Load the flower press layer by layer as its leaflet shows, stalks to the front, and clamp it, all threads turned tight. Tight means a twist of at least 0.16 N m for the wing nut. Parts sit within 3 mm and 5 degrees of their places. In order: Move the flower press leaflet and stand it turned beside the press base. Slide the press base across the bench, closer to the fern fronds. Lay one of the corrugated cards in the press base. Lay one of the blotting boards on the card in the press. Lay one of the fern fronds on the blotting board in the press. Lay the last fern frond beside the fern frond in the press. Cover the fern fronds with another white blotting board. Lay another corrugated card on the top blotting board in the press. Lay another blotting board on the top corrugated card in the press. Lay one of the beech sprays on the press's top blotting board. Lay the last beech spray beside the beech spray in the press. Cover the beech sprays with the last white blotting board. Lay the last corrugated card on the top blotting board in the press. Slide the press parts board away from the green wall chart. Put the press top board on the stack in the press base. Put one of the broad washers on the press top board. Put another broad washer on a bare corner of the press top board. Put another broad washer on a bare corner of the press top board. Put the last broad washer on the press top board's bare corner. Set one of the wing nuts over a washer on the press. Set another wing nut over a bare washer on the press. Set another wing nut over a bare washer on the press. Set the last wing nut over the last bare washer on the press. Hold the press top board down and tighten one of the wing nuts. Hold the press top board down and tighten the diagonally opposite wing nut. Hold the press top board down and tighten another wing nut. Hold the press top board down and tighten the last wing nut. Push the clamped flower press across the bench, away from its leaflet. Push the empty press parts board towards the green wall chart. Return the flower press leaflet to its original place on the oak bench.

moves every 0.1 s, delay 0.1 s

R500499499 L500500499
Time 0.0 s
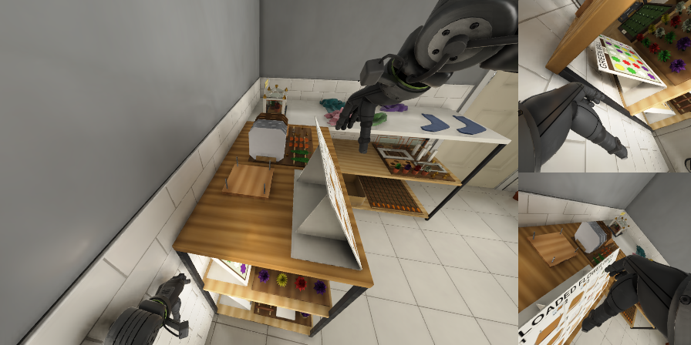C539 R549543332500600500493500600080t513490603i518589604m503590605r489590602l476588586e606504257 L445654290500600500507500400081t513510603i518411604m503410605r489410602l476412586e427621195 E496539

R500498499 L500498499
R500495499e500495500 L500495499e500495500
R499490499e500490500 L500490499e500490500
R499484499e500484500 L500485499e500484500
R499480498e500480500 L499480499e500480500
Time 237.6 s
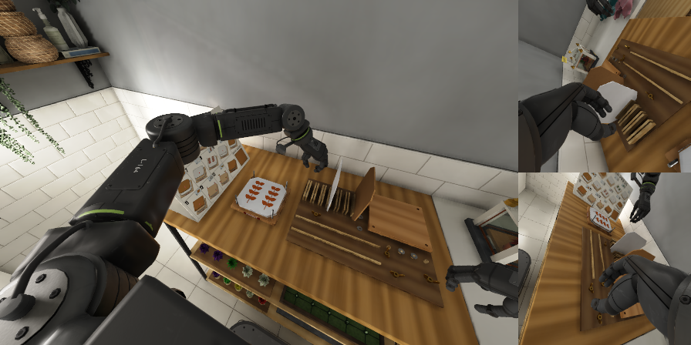C543 R605605272500600500447500585030t513518605i519561605m505560606r491534555l482533550e621559179 L553596361512595529410498543018t513477604i520446605m505446605r492466555l482467550e458553333 E526543

L564498498516500493500t500499500
L551501498513500494500t500499500i500499500
L535501498509500495500r500500499
L517501499505500497500m500501500l500500499
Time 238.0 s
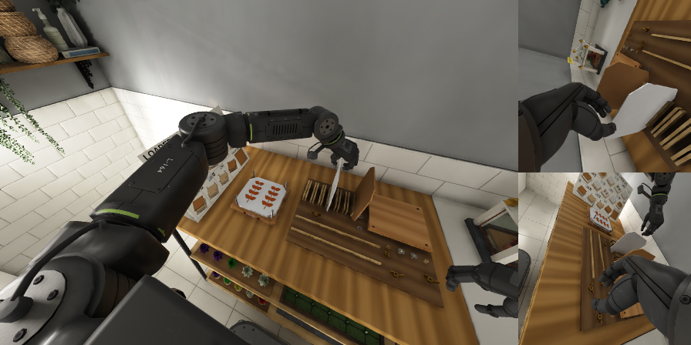C543 R605605272500600500447500585030t513518605i519561605m505560606r491534555l482533550e620559179 L572596361518588544410498543017t513476604i520446605m505446605r492466555l482467550e473552331 E526543

L506501500
hold
hold
hold
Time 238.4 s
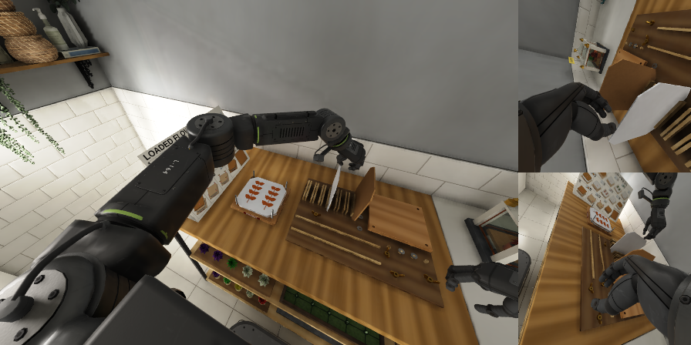C543 R605605272500600500447500585030t513518605i519561605m505560606r491534555l482533550e621559179 L575596361519587545410498543017t513476604i520445605m505447605r492466554l482467549e475553331 E526543

Li500501500
hold
L497499499
L497500500t500499500m500499500r500500501l501500501
Li500499500m500499500
Lm500500499
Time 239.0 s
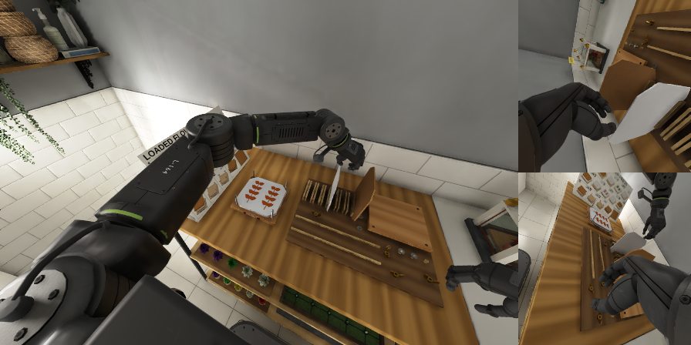C543 R605605272500600500447500585030t513518605i519561605m505560606r491534555l482533550e621559179 L574596361519587545410498543016t513475604i520446605m505447605r492466555l482467550e475553331 E526543

L498499499m500501500r500500499l500500499
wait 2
L494501502500499497500
L491503505499499495500
L491510505498499495500
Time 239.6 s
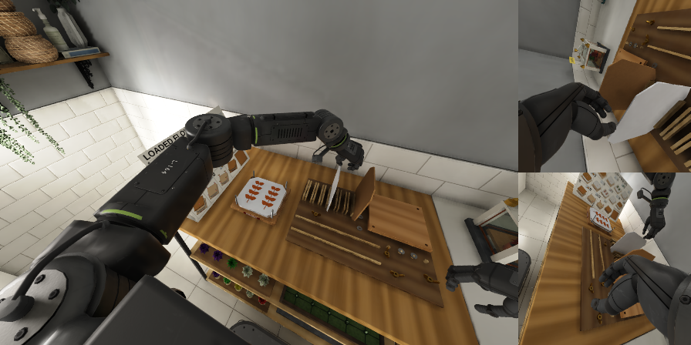C543 R605605272500600500447500585030t513518605i519561605m505560606r491534555l482533550e621559179 L573597362521587545409500542016t513475604i520445605m505448605r492466554l482467549e473554332 E526543

L495516503
L498519500m500499500
L499516499
L499510499
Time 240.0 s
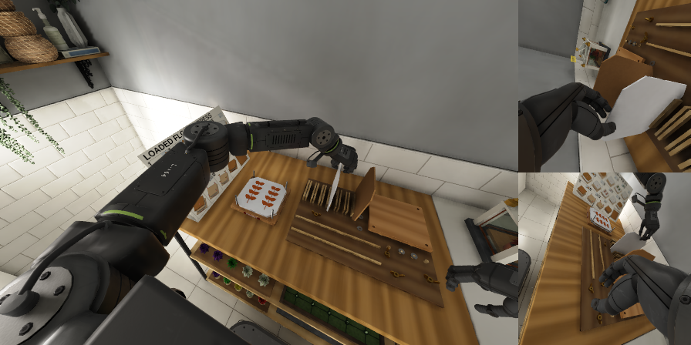C543 R605605272500600500447500585030t513518605i519561605m505560606r491534555l482533550e621559179 L572603363523587544409503542016t513475604i520445605m505447605r492467554l482467549e472558332 E526543

L498504499
hold
hold
hold
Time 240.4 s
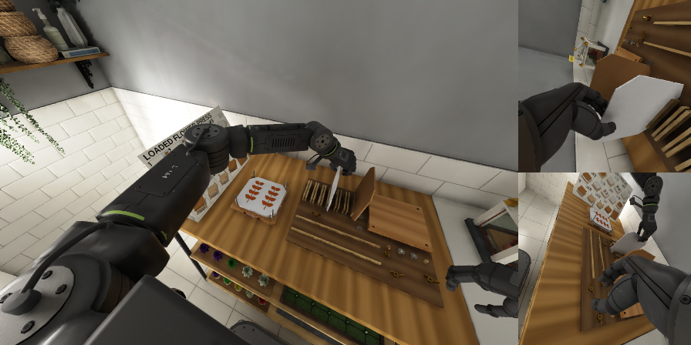C543 R605605272500600500447500585030t513518605i519561605m505560606r491534555l482533550e621559179 L572604363523587544409503542016t513475604i520445605m505447605r492467554l482467549e472559332 E526543

Li500501500m500502500r500500502l500500501
Lt500497500i500503500m500505500
Lr500500501
Lt500497500i500504500m500505500
Lt500497500i500504500m500505500
Lt500497500m500505500
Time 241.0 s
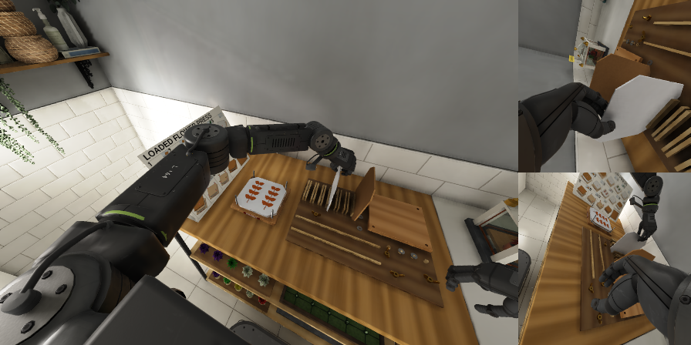C543 R605605272500600500447500585030t513518605i519561605m505560606r491534555l482533550e621559179 L572604363523587544409503542009t513472604i520449605m505452605r492467555l482467550e472559332 E526543

Lt500497501i500504501m500505500
Lt500497501i500504501
Lt500496500i500505500
Lt500498499m500502499
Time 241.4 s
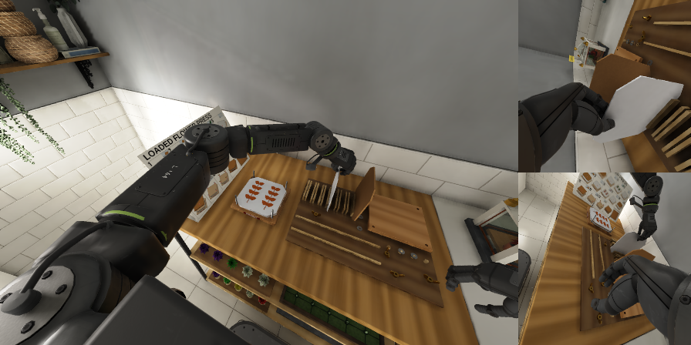C543 R605605272500600500447500585030t513518605i519561605m505560606r491534555l482533550e621559179 L572604363523587544409503542002t513470605i520453606m505457606r492467555l482467550e472559332 E526543

Lt500491497i499505498m499506497r500500499
Lt501483493i498507496m499509494r500500497l500500498
Lt502479491i498508496m499511494l501500498
hold
Lr500500498l501500498
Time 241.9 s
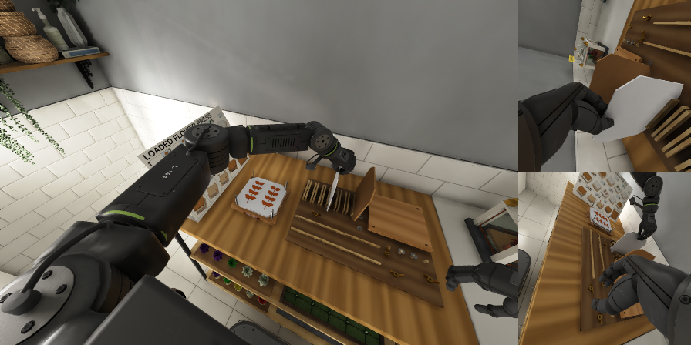C543 R605605272500600500447500585030t513518605i519561605m505560606r491534555l482533550e621559179 L572604363523587544409503542000t513467604i519457604m504457605r492467552l483467547e472559332 E526543

Lr500500498
Lm500511494r500500498l500500498
hold
Lr500500498l500500498
L499494499
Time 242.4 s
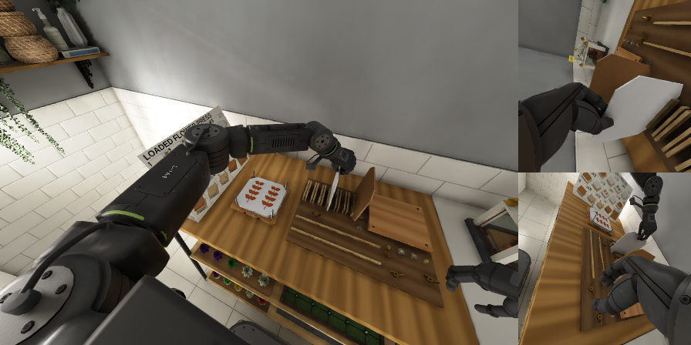C543 R605605272500600500447500585030t513518605i519561605m505560606r491534555l482533550e621559179 L572604363523587544409503542000t512467604i519457604m502458605r492467550l482467545e472559332 E526543

L499487499e502492500
L499471499r500499499l500499499e500484501
L498456499e500478500
L498439499e502472499
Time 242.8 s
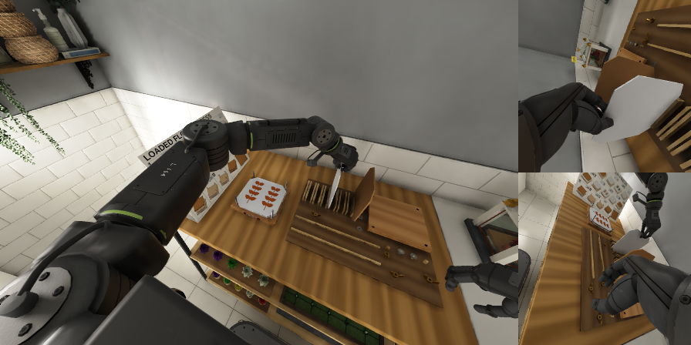C543 R605605272500600500447500585030t513518605i519561605m505560606r491534555l482533550e621559179 L572596363523587544409503542000t512467604i519457605m502459605r492466549l482466544e471555332 E526543

L498428499i498509496r499499499l500499499e504466497
L496425498501501500500e502464495
L493431497503503501500
L484453495508507503500
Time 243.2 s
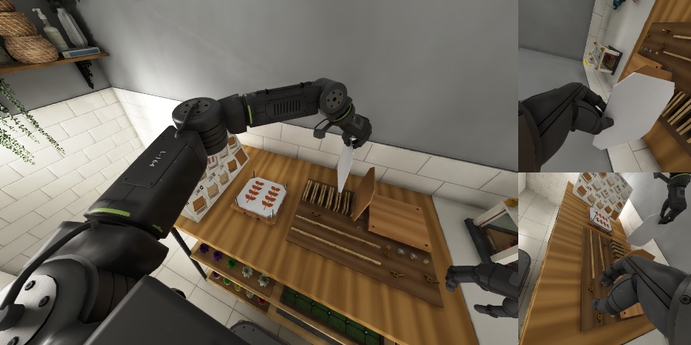C543 R605605272500600500447500585030t513518605i519561605m505560606r491534555l482533550e621559179 L571570363524586545410502543000t513467604i519456605m502459605r491465548l482465543e471542331 E526543

L474478493514511505500t501481491r500499499
L463505491520516507500
L455522490523520508500
L451533489525522509500e452509504
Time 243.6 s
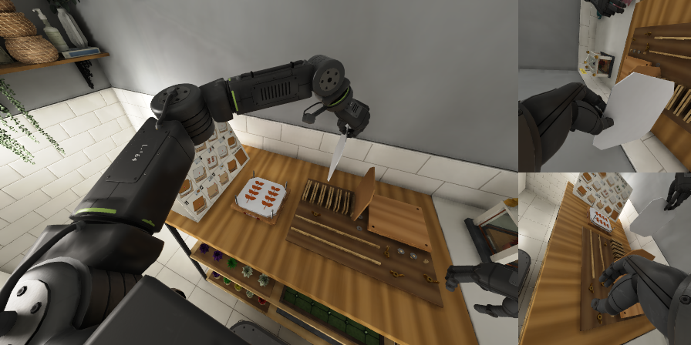C543 R605605272500600500447500585030t513518605i519561605m505560606r491534555l482533550e621559179 L561568360527576559419485557000t512467604i519456605m502459605r491465547l482465543e460540332 E526543

L451537489525523510500e452510501
L451537488526523510500e453510498
L451538488526523510500
L450537488526523510500
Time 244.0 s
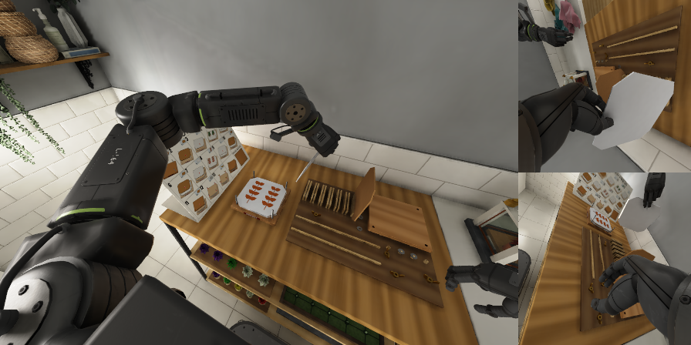C543 R605605272500600500447500585030t513518605i519561605m505560606r491534555l482533550e621559179 L544580357537558572440456567000t512467604i519456605m502459605r491465547l482465543e442543331 E526543

L450538489525522511500
L450538489525522511500
L450538490526523510500t500481492m502510494r500499500
L450537490526523510500
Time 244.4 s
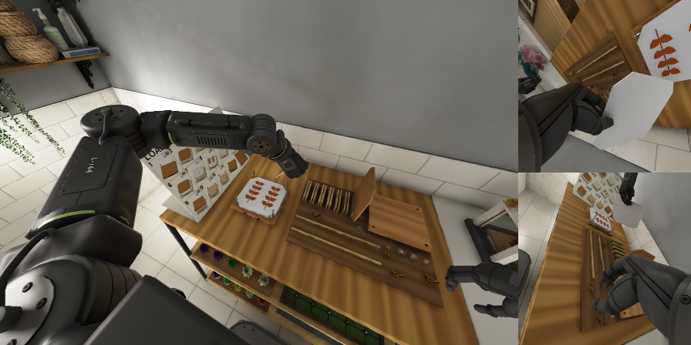C543 R605605272500600500447500585030t513518605i519561605m505560606r491534555l482533550e621559179 L527593353552540576466429561000t512467604i519456605m503459605r491464547l482465543e425549327 E526543

L451536490526523510500
L451536490526522510500
L451536490526522510500
L453534491525521510500
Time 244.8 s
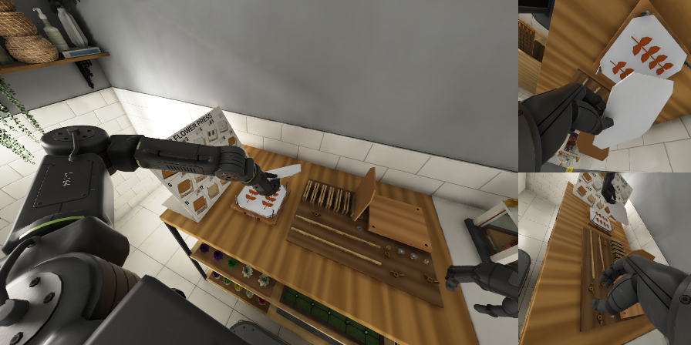C543 R605605272500600500447500585030t513518605i519561605m505560606r491534555l482533550e621559179 L510605350569523569491409540000t512467604i519457605m503459605r492464547l482465543e409555317 E526543

L456531492523519509500
L465525493518515507500
L476517495512511505500
L487509497507506503500
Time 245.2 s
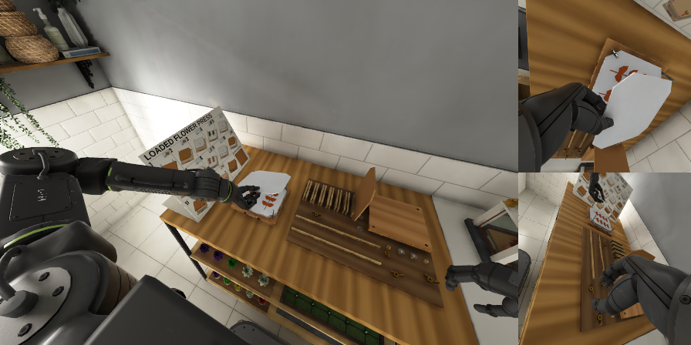C543 R605605272500600500447500585030t513518605i519561605m505560606r491534555l482533550e622559179 L498615347580515558506402518000t512467604i519457605m503459605r492464547l482465543e399559307 E526543

hold
hold
hold
hold
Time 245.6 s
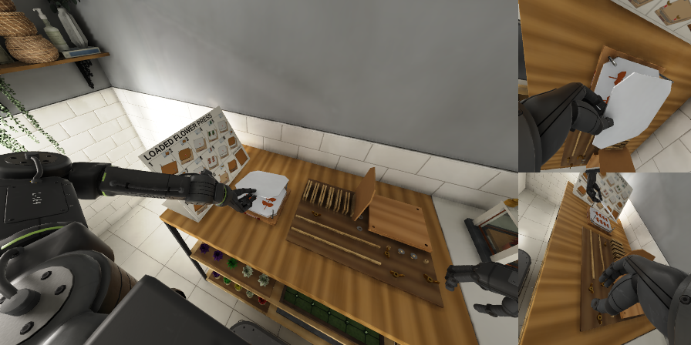C543 R605605272500600500447500585030t513518605i519561605m505560606r491534555l482533550e621559179 L496616347581514556507401515000t512467604i519457605m503459605r492464547l482465543e398559306 E526543

hold
hold
L501499499
hold
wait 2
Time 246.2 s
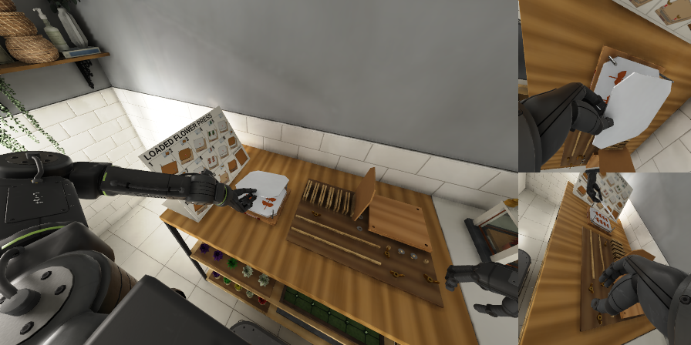C543 R605605272500600500447500585030t513518605i519561605m505560606r491534555l482533550e621559179 L497616347581514557507401515000t512467604i519457605m503459605r492464547l482465543e398559306 E526543

L499502500503501502500
L500505500505501505500t499481492m501510494
L500510501508501507500
L501516501508501508500
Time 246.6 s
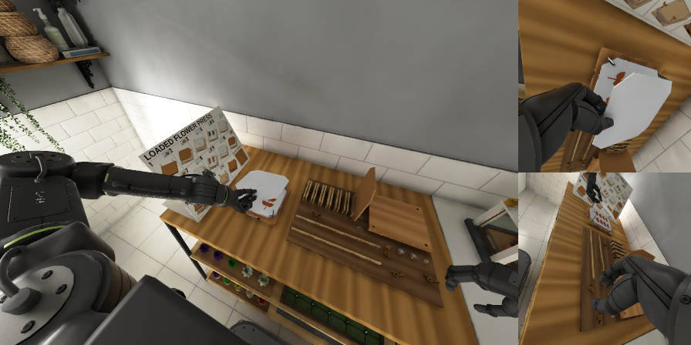C543 R605605272500600500447500585030t513518605i519561605m505560606r491534555l482533550e621559179 L497617347581515556512401510000t512467604i519457605m504459605r492464547l482465543e399560308 E526543

L500523500m500509495
L500527500503500503500
L500526499e510508509
L500522499501500500500m499507496e507506507
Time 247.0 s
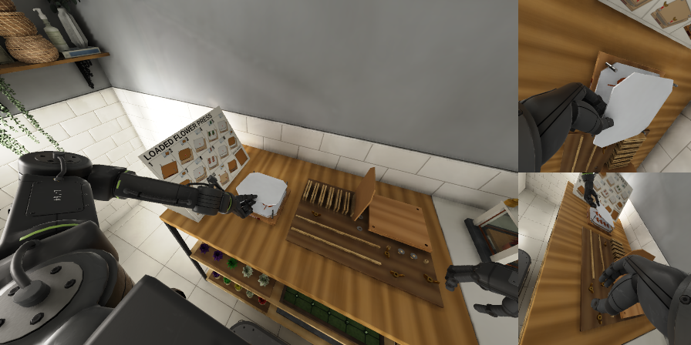C543 R605605272500600500447500585030t513518605i519561605m505560606r491534555l482533550e621559179 L497626348581517557517402504000t512467604i519457605m506459605r492464547l482465543e403563311 E526543

L499515499501500499500
L499510499
L499505499501500500500
hold
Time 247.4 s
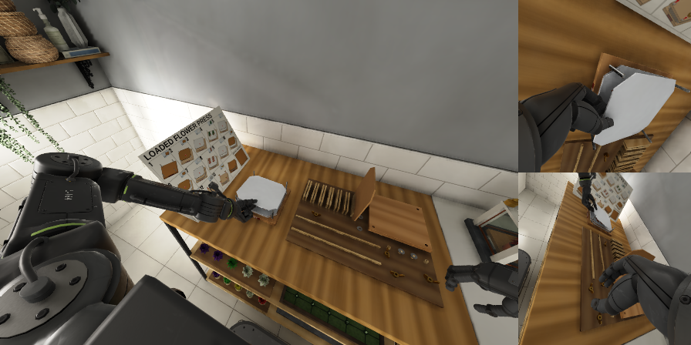C543 R605605272500600500447500585030t513518605i519561605m505560606r491534555l482533550e621559179 L497631348581515557516401503000t512467604i519457605m507458605r492464547l482465543e404564312 E526543

hold
hold
L499501499498501497500
L499502499496502494500
hold
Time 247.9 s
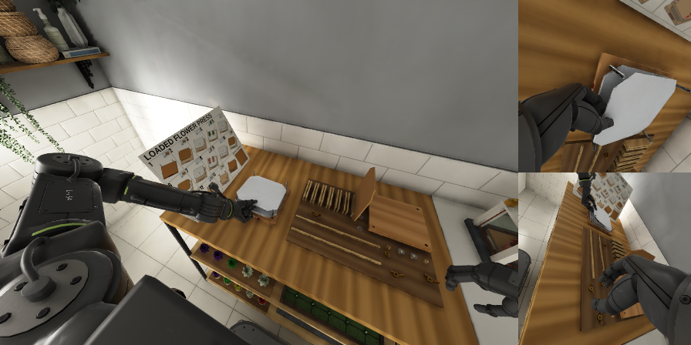C543 R605605272500600500447500585030t513518605i519561605m505560606r491534555l482533550e621559179 L497632348582514556514401505000t512467604i519457605m507458605r492464547l482465543e403565312 E526543

L499500500
hold
L499499500500500499500
Lt500481491m497508495
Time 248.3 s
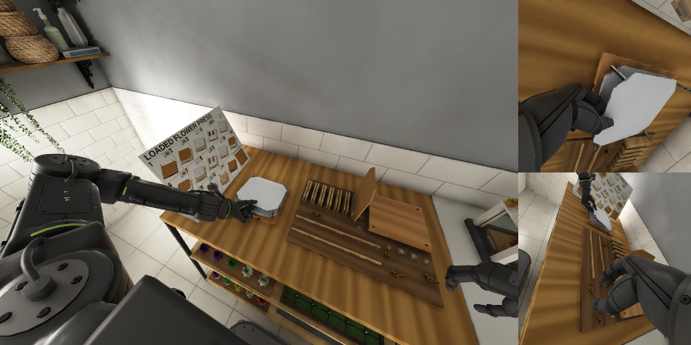C543 R605605272500600500447500585030t513518605i519561605m505560606r491534555l482533550e621559179 L497632348582513555511401506000t512467604i519457605m507458605r492464547l482465543e403564311 E526543

hold
L500499499
Lt501481492m501511494
L500498498500501500500
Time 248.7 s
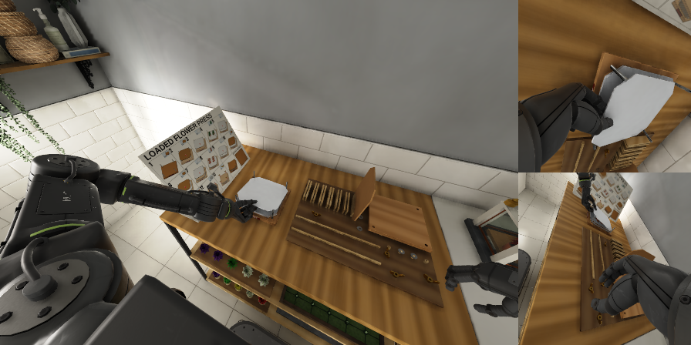C543 R605605272500600500447500585030t513518605i519561605m505560606r491534555l482533550e621559179 L497632348582513555511401507000t512467604i519457605m503458605r492464547l482465543e403565311 E526543

hold
hold
hold
Lt501485494i499506497m501508495
Lt500495498i500502499m501503498
